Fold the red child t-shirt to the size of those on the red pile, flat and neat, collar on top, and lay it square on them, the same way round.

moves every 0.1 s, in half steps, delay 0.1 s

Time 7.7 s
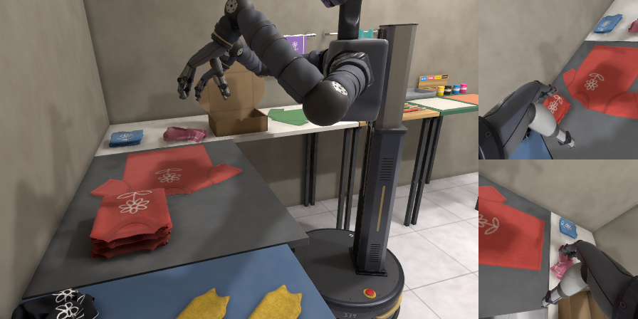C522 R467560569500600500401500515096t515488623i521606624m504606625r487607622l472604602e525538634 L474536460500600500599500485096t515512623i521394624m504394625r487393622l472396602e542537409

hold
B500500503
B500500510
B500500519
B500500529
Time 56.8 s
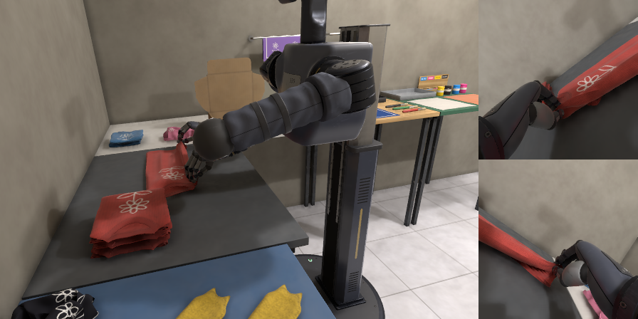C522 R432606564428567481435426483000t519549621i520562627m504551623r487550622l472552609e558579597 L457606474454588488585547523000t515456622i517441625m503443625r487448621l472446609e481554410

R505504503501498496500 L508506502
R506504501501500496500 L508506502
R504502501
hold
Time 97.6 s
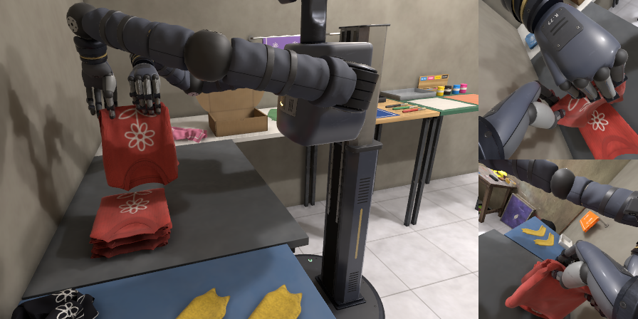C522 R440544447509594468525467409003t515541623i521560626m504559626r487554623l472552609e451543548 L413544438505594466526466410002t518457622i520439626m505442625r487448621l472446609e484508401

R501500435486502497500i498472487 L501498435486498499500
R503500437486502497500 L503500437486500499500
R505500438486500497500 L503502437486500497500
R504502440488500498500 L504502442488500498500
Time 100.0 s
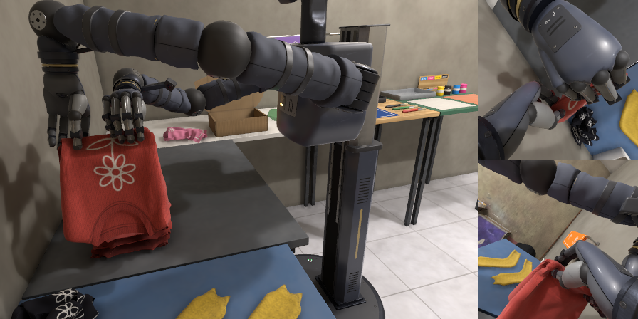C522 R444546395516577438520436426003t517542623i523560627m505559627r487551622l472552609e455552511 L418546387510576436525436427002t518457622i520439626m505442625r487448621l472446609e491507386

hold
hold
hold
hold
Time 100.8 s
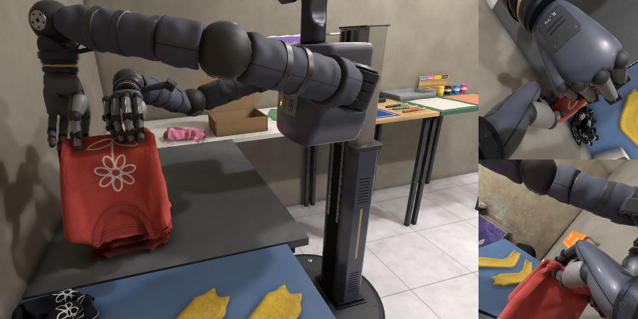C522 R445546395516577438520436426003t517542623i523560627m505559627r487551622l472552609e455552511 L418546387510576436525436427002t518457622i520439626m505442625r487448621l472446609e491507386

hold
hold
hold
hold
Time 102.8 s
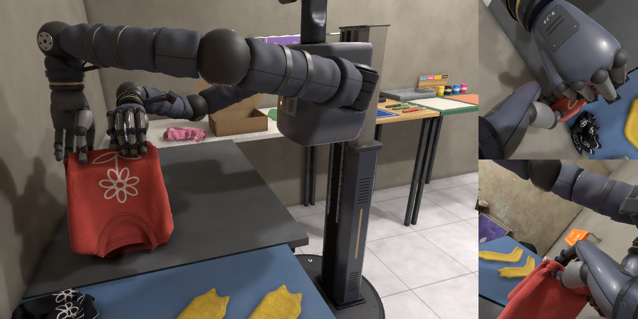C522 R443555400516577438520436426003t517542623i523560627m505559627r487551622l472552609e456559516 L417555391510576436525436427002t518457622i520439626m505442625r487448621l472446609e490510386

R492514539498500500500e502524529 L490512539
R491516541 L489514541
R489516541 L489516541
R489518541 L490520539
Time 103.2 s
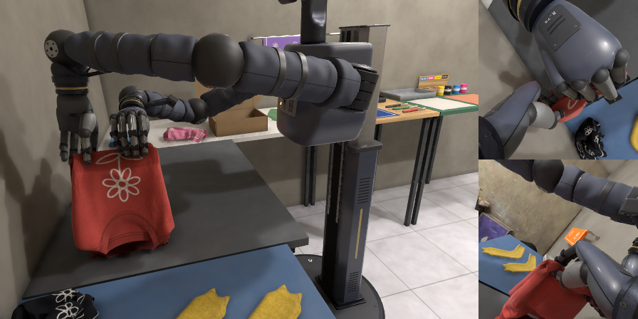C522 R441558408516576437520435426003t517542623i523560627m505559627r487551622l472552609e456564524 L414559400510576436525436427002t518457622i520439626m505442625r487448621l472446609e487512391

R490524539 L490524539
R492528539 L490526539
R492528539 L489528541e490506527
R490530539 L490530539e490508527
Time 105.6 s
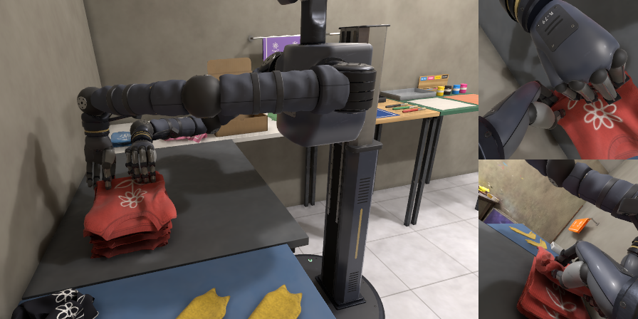C522 R432589439517576438520435426003t517542623i523560627m505559627r487551622l472552609e466581546 L406590431510576436525436427002t518457622i520439626m505442625r487448621l472446609e477531415

hold
hold
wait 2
R502502502 L500500500
L500502502
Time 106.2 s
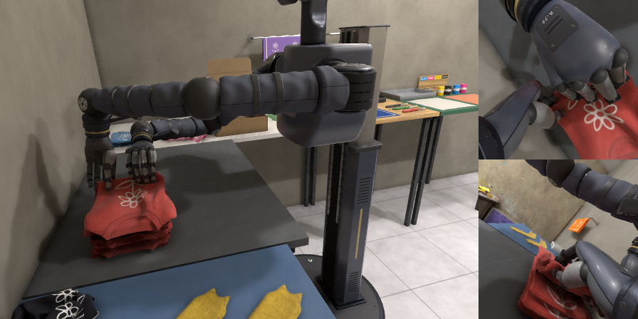C522 R433590439516576438520435426003t517542623i523560627m505559627r487551622l472552609e466581546 L406590431509576436525436427002t518457622i520439626m505442625r487448621l472446609e477532416

R499504504 L499504504
R499506506 L499506506
R499508506 L499508506
R499510506 L498510508
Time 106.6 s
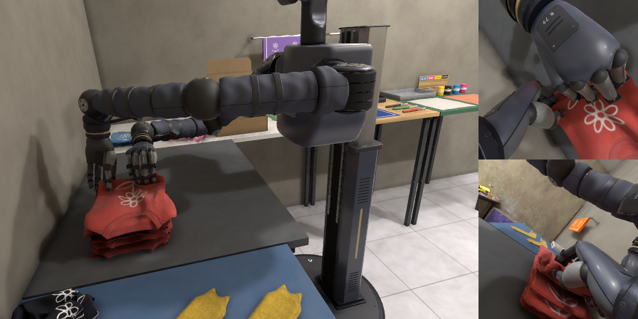C522 R432591440517576438520435426003t517542623i523560627m505559627r487551622l472552609e466581547 L406591432509576436525436427002t518457622i520439626m505442625r487448621l472446609e477533417

R498512508 L498512510498498500500
R498512510 L498512510
R498512510 L498510510
R498512508500500498500 L498510508
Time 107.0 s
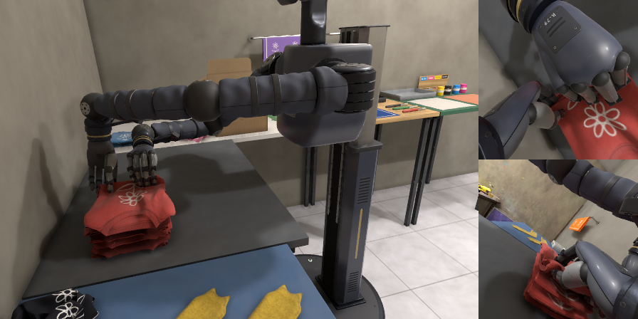C522 R432594442516576437520435426003t517541623i523560627m505559627r487551622l472552609e467582547 L405594434510576436526436428002t518457622i520439626m505442625r487448621l472446609e477534421

R499510506 L498510508
R497510504 L497508505t503465479
R497508504 L497508505
R499508504 L497508504
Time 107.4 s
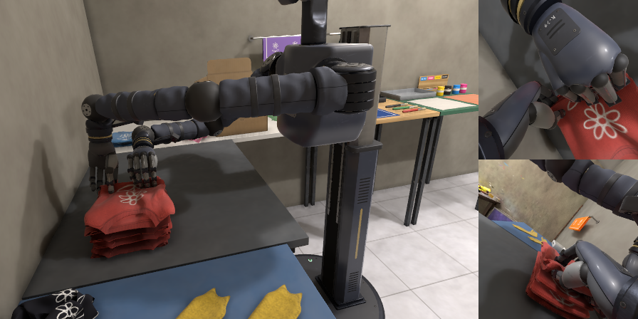C522 R431595443517576437520435427003t517541623i523560627m505559627r487551622l472552609e467583547 L405595435510576436526435428002t518457623i520440626m505442625r487448621l472446609e477535424

R500508502
hold
hold
R500500500504500501500t504534481i497474489m500486493r501495498l500501500 L498500500502500498500t502468482i500525490m500511495r501500500
R500494500t501519491i497484493m500491495r501501499l500504500 L498496500t500483492i500515494m500506497r500496500l500496500
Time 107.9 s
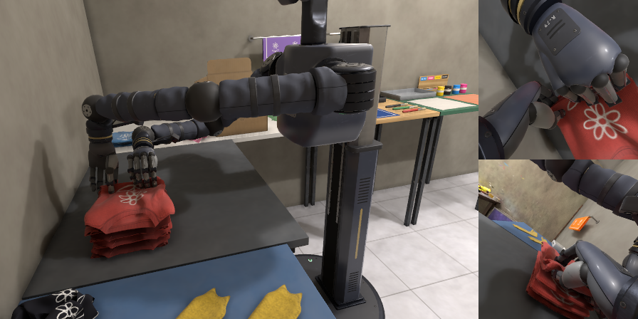C522 R431595443517576437520435426003t517541623i523560627m505559627r487551622l472552609e467582548 L405595435510576436526436428002t518457623i520439626m505442625r487448621l472446609e477535424

R498492500t499493500i499502498m499505498r501511500l499512500 L500492500t497508501i501499499m500494500r500488500l500490500
R500488502t499493502i501499499m500500499r500508499l500505500 L500488502t497509502i501500499m500498500r500492500l499492500
R500488502t499484501i501508499m499509499r500514499l501509500 L500488502t496519502i501492499m500490500r500488500l500489500
R499488504500502500500t500489501i501504500m500504500r500506500l501506500 L499488506t497512501i501496499m500497500r500497500l501496500
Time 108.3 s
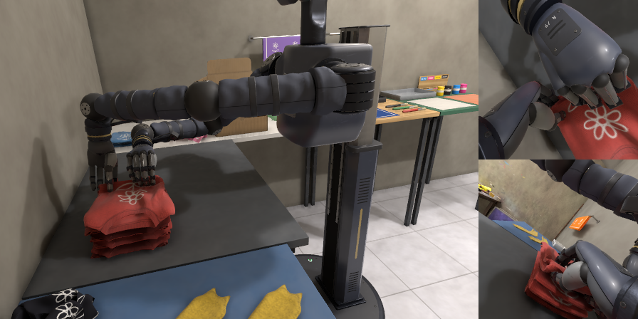C522 R431593443517577439520436425011t515535624i521561626m504561625r487560621l472560610e467581548 L405593436511576436525436427011t516465624i521439625m504438625r487438621l471437609e477534424

R498486510t500485500i500511500m500510500r500511500l499513500 L498486510t499514500i500490500m500490500r500490500l501490500
R499482516t500493500r500508500l500509500 L499484516t500506499m500494500l501492500
R499474522i500505500r500506500l500508500 L499476524t501503500
R501472525m500502500 L501472525
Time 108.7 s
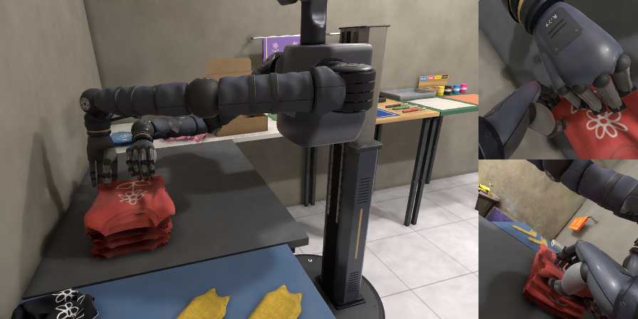C522 R431590446516577438519436425036t515521624i521572626m504571625r487572621l472572610e466580552 L404590438511576436525436427036t515479624i521429625m504428625r487428621l473427610e477533429

R501482516e509506498 L501482516
Rt500501500e517526475
Re519534465
Re520534463
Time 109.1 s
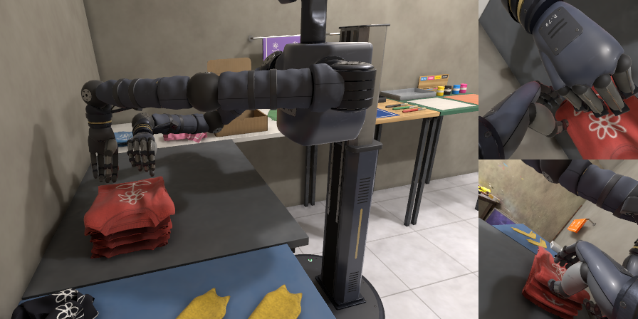C522 R431587449516577438519436425036t515521624i521572626m504572625r487573621l472575610e469584549 L404587441511576436525436427036t515479625i521428625m504428625r487427621l473425610e477531432

Re520532461
R501498504t500494500i500507500m500506500r500507500l500506500e517526469 L504486501502498500500t500506500i500494500m500494500r500494500l500493500
R506492511t500488500i500512500m500512500r500512500l500511500e510512492 L514458501505494503500t500512500i500488500m500488500r500488500l500490500
R509486514e504502509 L523440499507492504500
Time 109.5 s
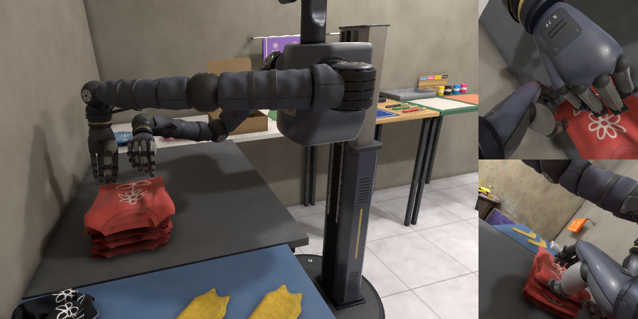C522 R431586450516577438519436425042t515519624i521576626m504575625r487576622l472579610e473589543 L405585441511577437526437427042t515481625i521425625m504425625r487424621l473422610e477529425

R508488512l500506499 L524450495507492504500l500495500
R506492509 L521466496507490504500l500497500
R502494509 L519472496507490504500
R504492509 L520474492507490504500
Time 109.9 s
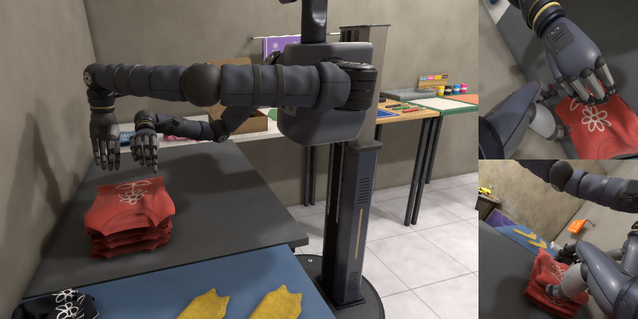C522 R432584452516577438519436425059t515510624i521584626m504584625r487584621l472587609e474589546 L410575441512581442533442426060t515490625i521416625m504416625r487416621l473414610e478523412

R508490512502502500500 L525474487507490506500
R509490514504504499500 L533472480509488506500
R509488514506506499500 L538470473509486506500e525480428
R509486516506508499500 L541470468511486504500
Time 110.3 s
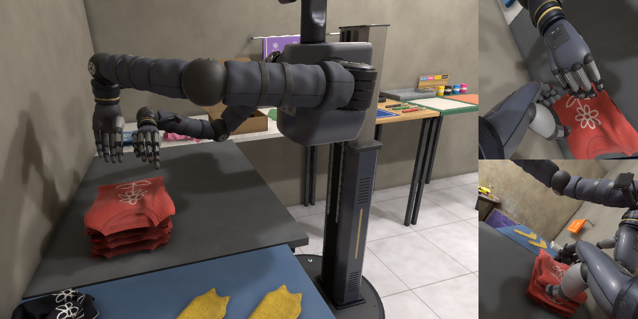C522 R434582455515578440517438423059t515510624i521584626m504584625r487584621l472587609e474589549 L416569438513585449542448426060t515491625i521416625m504416625r487416621l473413610e483520397

R510486519506508501500 L547472463511486504500
R514486523508508502500 L552472458511486506500
R516484524508508500500 L557474453511484506500
R517484526508510500500 L559478451513484507500
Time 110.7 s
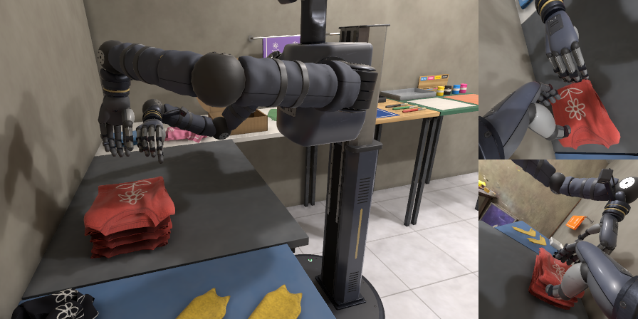C522 R436579460511582444513443419059t515510624i521584626m504584625r487584621l472587609e475588556 L427563429514589457553457427060t515491625i521416625m504416625r487416621l473413610e493518379

R517484528508512500500 L559482451513484507500e563496423
R519482528510512500500 L559488451513484507500
R520482531510510500500 L558492455513484507500
R522482531511510498500 L558496459511484506500
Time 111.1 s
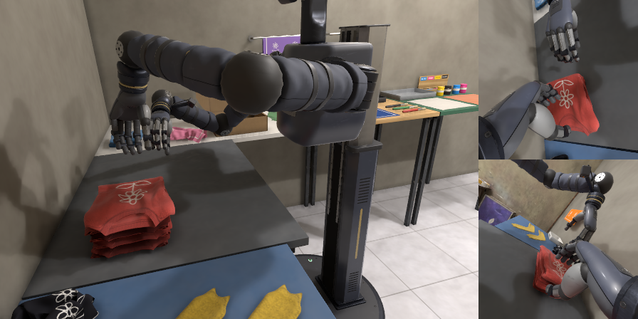C522 R440575466506586449505449414059t515510624i521584626m504584625r487584621l472587609e477586564 L440559419513594468564468430060t515491625i521416625m504416625r487416621l473413610e508519362

R524484532511512498500 L557496461511484506500
R524486534510514500500 L557496461513484507500
R524486532510512500500 L557496463513484507500
R524486532510512500500 L555498462511484506500
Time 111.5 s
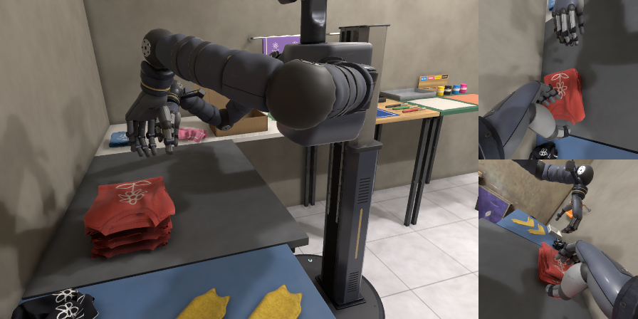C522 R445572474502589455497455411059t515510624i521584626m504584625r487584621l472587609e479583573 L453559411510597479574478436060t515491625i521416625m504416625r487416621l473413610e525522351

R524490530510512500500 L552498464511486506500
R523492527510510500500 L550498467509488506500
R523492527510510500500 L547498469509488504500
R523494525511510498500 L545498471509488504500
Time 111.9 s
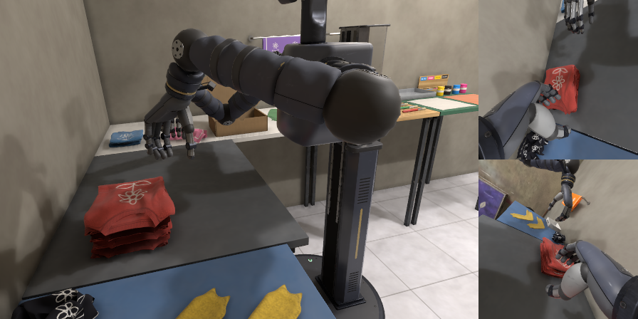C522 R450570480498593463489463408059t515510624i521584626m504584625r487584621l472587609e481579580 L465558403507599487581487443060t515491625i521416625m504416625r487416621l473413610e542525345

R522496523509510498500e510498512 L540500474507490504500
R521494519508508502500e510530480 L537500477507490504500
R520492514507504504500e510574422 L533500478507492504500
R515496515506506499500e516592385 L531500480505492503500
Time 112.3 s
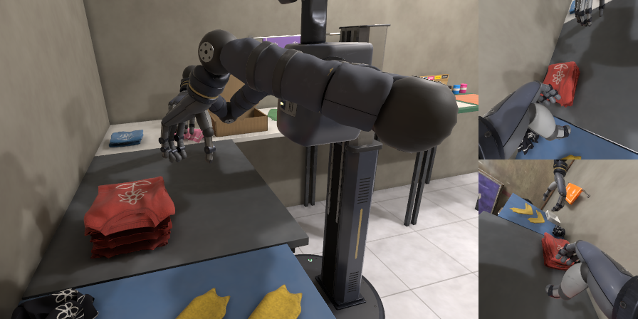C522 R455569486495595469483469407059t515510624i521584626m504584625r487584621l472587609e483586574 L473558398504600494586493450060t515491625i521416625m504416625r487416621l473413610e556528343

R513500517507508497500e515564407 L526500481505492503500
R513500515506506499500e507532444 L524500484505494503500
R512498513504504499500e503520458 L523498488504496503500
R510498510504504499500e500518459 L518498492502496502500
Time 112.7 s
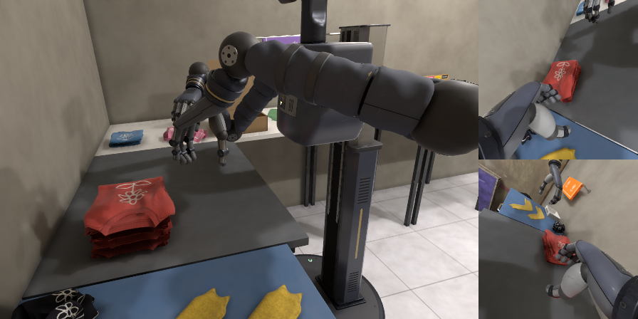C522 R458568489494596473478472407059t515510624i521584626m504584625r487584621l472587609e486596559 L479558394502600498589498454060t515491625i521416625m504416625r487416621l473413610e566529343

R507500508e501514465 L514500491502496500500
R505500505504502501500e502510472 L514500491504496501500
R507500506504502501500e501506476 L514500491
R507498506502502500500e500506480 L512500492502498500500
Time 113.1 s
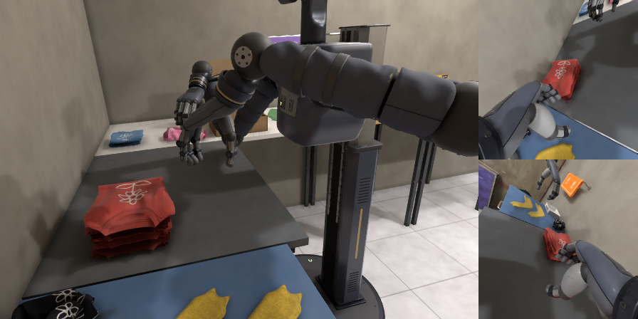C522 R459568491494597475476474406059t515510624i521584626m504584625r487584621l472587609e487599552 L483558392500600500590500457060t515491625i521416625m504416625r487416621l473413610e572529344

Re500504488 L507500497
hold
hold
hold
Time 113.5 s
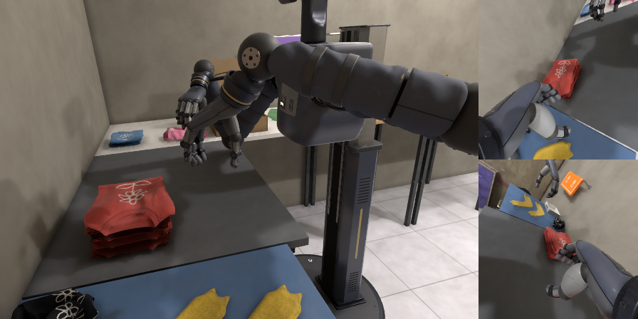C522 R460568491493597476475475407059t515510624i521584626m504584625r487584621l472587609e487599550 L484558392500600501590500457060t515491625i521416625m504416625r487416621l473413610e573529344

L501500494t500505500i500495500m500495500r500495500l500498500
L500500488t500513500i500487500m500487500r500487500l500491497
L502500480t500520498i500484500m500479500r500479500l500487495
L503500476t500517498i500484499m500483500l500489495
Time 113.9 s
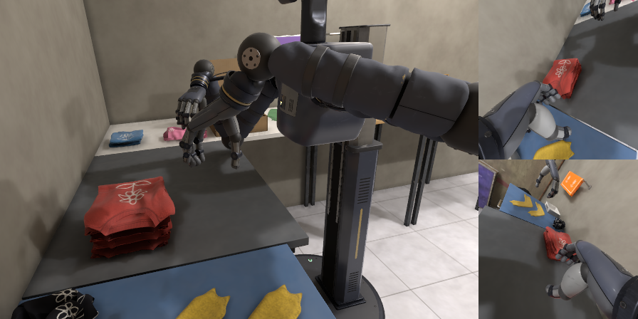C522 R460568491493597476475475407059t515510624i521584626m504584625r487584621l472587609e487599550 L484558390500600501590500457077t515499625i521407626m504407626r487407622l473408608e575530344

L505498468
L504498460r500497500l499493496
L504500452
L505500446498498502500
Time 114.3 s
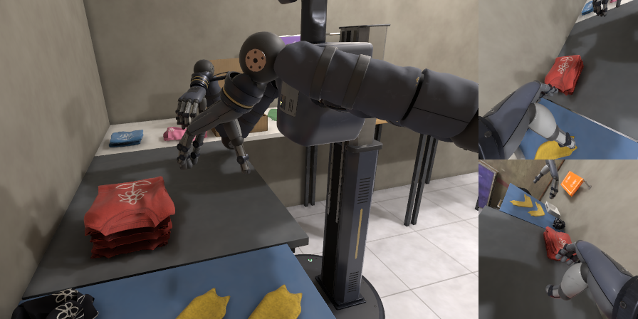C522 R460568491493597476475475407059t515510624i521584626m504584625r487584621l472587609e487599550 L485558382500600501590500457096t515513623i521394624m504394625r487393622l473399604e579530345

L506498444
L505496446
L504498450
L505500456
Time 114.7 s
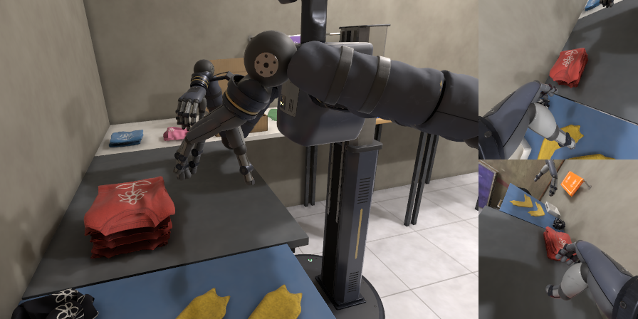C522 R460568491493597476475475407059t515510624i521584626m504584625r487584621l472587609e487599550 L486557370499600500591501458096t515513623i521394624m504394625r487393622l472398603e583530346

L503500466
L503498474
L502498480
L501500486l500498499
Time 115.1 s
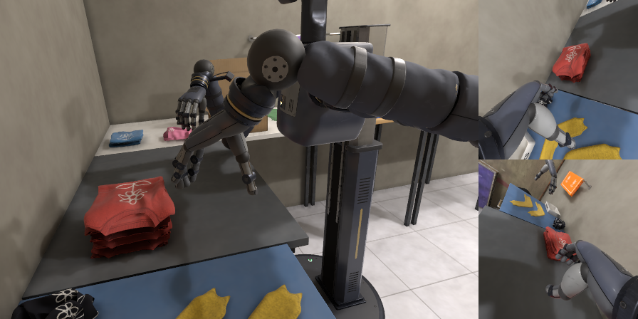C522 R460568491493597476475475407059t515510624i521584626m504584625r487584621l472587609e487599550 L487557363499600500591501458096t515513623i521394624m504394625r487393622l472398603e584530347

hold
hold
hold
hold
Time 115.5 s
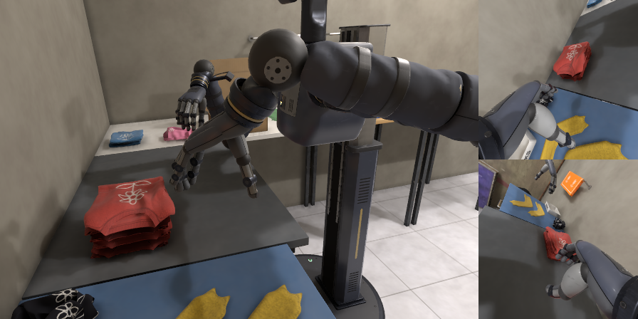C522 R460568491493597476475475407059t515510624i521584626m504584625r487584621l472587609e487599550 L487557361500600500591501458096t515513623i521394624m504394625r487393622l472396602e584530347

hold
hold
hold
hold
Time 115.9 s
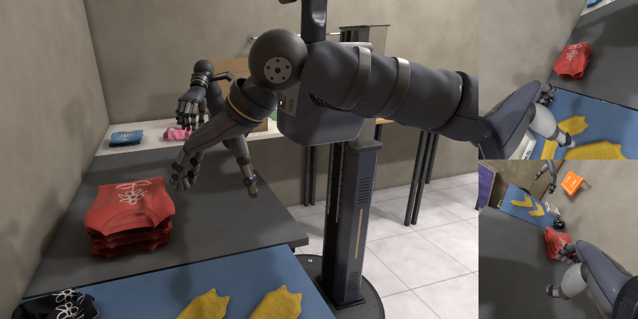C522 R460568491493597476475475407059t515510624i521584626m504584625r487584621l472587609e487599550 L487557361500600500591500458096t515513623i521394624m504394625r487393622l472396602e584530347

hold
hold
hold
hold
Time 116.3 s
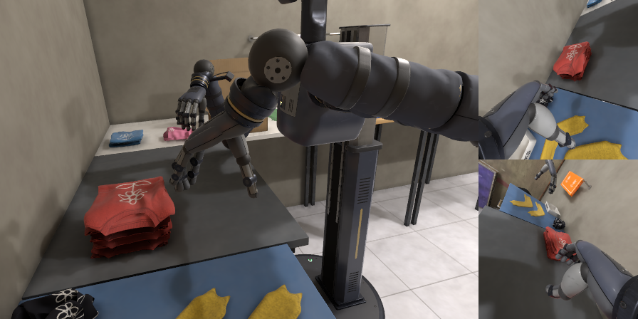C522 R460568491493597476475475407059t515510624i521584626m504584625r487584621l472587609e487599550 L487557361500600500591500458096t515513623i521394624m504394625r487393622l472396602e584530347

done
